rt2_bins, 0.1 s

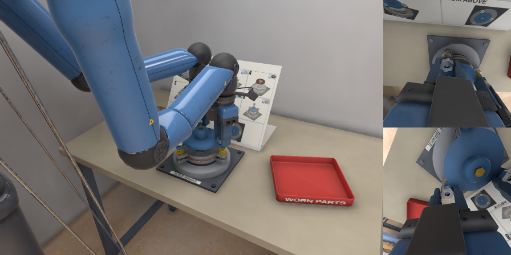R 447 -189 120, 0 0 -100, 48 88 0, 33. L 498 -68 119, 0 0 -100, 2 -100 0, 33. Base. Camera -140 -574 586, 65 56 -52, 63 -77 -4

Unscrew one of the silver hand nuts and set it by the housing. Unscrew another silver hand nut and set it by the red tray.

0 128 128 128 127 128 133 133 128 128 128 128 128 133 133 128 128 128
